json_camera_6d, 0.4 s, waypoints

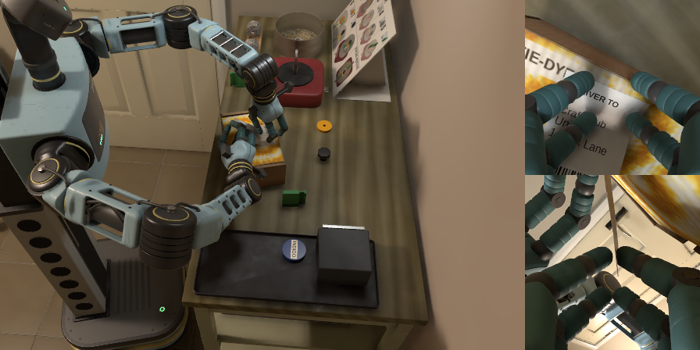R -70 -118 1247, -11 -73 67, -70 54 47, 1, tips 18 -7 130, 19 10 131, -19 8 130, -19 -9 130. L 20 -120 1302, 12 56 82, 61 61 -51, 26, tips 18 21 131, 19 -21 131, -19 -21 130, -19 19 130. Base. Camera 1040, 0 -63 -78
{"right": {"position": [-0.070, -0.118, 1.247], "rotation": [0.706, 0.418, 0.572, -0.699, 0.539, 0.469], "gripper": 0.001, "thumb": [0.018, -0.007, 0.130], "index": [0.019, 0.010, 0.131], "middle": [-0.019, 0.008, 0.130], "ring": [-0.019, -0.009, 0.130]}, "left": {"position": [0.020, -0.120, 1.302], "rotation": [0.783, -0.560, 0.271, 0.611, 0.609, -0.506], "gripper": 0.026, "thumb": [0.018, 0.021, 0.131], "index": [0.019, -0.021, 0.131], "middle": [-0.019, -0.021, 0.130], "ring": [-0.019, 0.019, 0.130]}, "base": [0.000, 0.000, 0.000]}

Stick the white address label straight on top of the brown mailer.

{"right": {"position": [-0.096, -0.124, 1.232], "rotation": [0.705, 0.413, 0.577, -0.699, 0.543, 0.465], "gripper": 0.027, "thumb": [0.019, -0.018, 0.130], "index": [0.019, 0.025, 0.131], "middle": [-0.019, 0.017, 0.131], "ring": [-0.019, -0.017, 0.131]}, "left": {"position": [0.022, -0.116, 1.309], "rotation": [0.781, -0.568, 0.259, 0.611, 0.611, -0.504], "gripper": 0.026, "thumb": [0.018, 0.021, 0.131], "index": [0.019, -0.022, 0.131], "middle": [-0.019, -0.031, 0.133], "ring": [-0.019, 0.030, 0.133]}, "base": [0.000, 0.000, 0.000]}
